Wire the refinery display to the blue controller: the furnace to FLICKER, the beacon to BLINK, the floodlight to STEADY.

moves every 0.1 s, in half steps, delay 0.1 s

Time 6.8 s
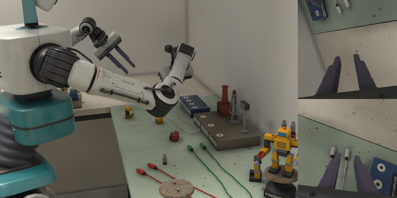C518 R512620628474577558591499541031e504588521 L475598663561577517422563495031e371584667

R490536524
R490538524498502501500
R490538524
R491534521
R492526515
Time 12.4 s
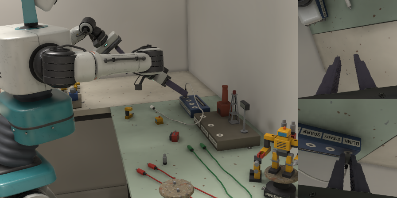C518 R533622636573563526467500594012e498564547 L475598663561577517422563495031e371584667

R494536497
hold
R494532497
R496518497498500505500
R499508498498500501500
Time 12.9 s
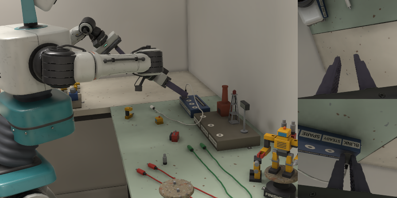C518 R533623636574563526467500594012e498565547 L475598662561577517422563495031e371584667

R499500498
R500498500500500500500
R500496500
hold
hold
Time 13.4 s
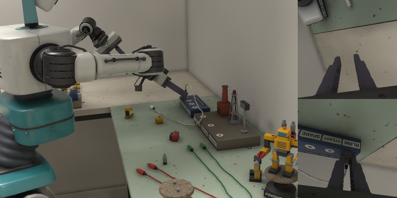C518 R533623636574563526467500594012e498564547 L475598663561577517422563495031e371584667

R500496500499500498519
hold
hold
hold
hold
hold
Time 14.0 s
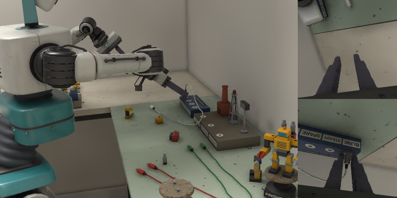C518 R533622637574562526467500594031e498564547 L475598663561577517422563495031e371584667

hold
hold
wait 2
R488488495
R474472489501500502500
R460460481504500503500
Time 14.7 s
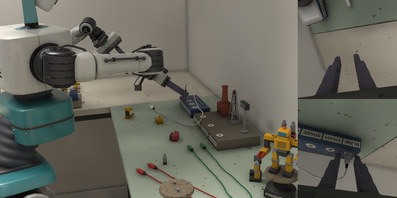C518 R531620636574562526466500594031e499562546 L475598663561577517422563495031e371584667

R453458471508500507500
R450470466519500522500
R454484461529502537500
R462500459532506551500
R467508461532512560500
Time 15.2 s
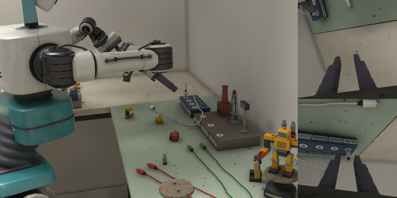C518 R518612627560570537469477592031e509561530 L475598663561577517422563495031e371584667

R473514462528516564500
R479516466525520566500
R483516473520524566500
R482514480516526567500
R483510489512526569500
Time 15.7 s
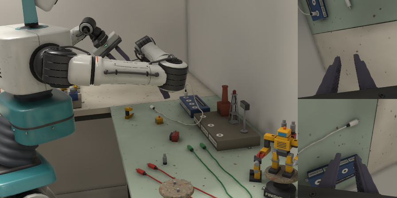C518 R512616618520585549511448585031e513570511 L475598663561577517422563495031e371584667

R483508493509528568500
R482504501507530567500
R481502506502532567500
R481500510501534565500
R481502515501536561500
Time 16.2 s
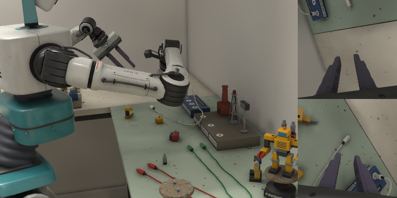C518 R507617617483582555560464572031e512576507 L475598663561577517422563495031e371584667

R485504515498536551500
R490508515496532539500
R490512515497522524500
R491518514499512512500
R496512509500506504500
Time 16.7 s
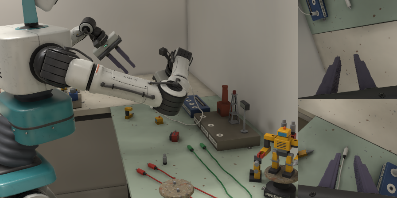C518 R503619622467571562587499549031e510583508 L475598663561577517422563495031e371584667

hold
hold
R492510507500500500496
R486524517500502500495
R483532523500504500500
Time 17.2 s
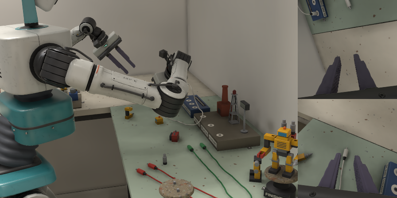C518 R502622624467571562588500547031e509585509 L475598663561577517422563495031e371584667

R482534526
R484536525
R485534522
R491524516
R495514512
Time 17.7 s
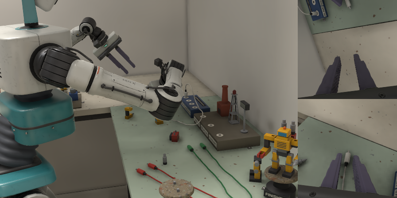C518 R498630630468571563589500545026e507588513 L475598663561577517422563495031e371584667

R497508506500502500500
hold
hold
R502500499500500500474
hold
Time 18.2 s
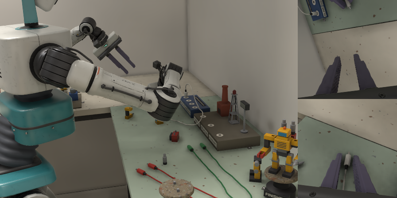C518 R497633631468571563589500545026e506589515 L475598663561577517422563495031e371584667

hold
hold
hold
hold
hold
hold
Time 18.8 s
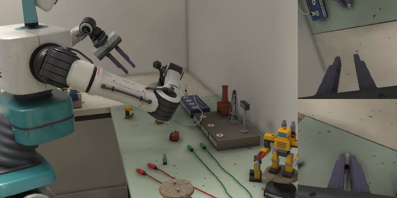C518 R497633631468571563589500545012e506589515 L475598663561577517422563495031e371584667

R503484496
R504464491
R501446481500496496500
R498432471498490492500
R492424461492480481500
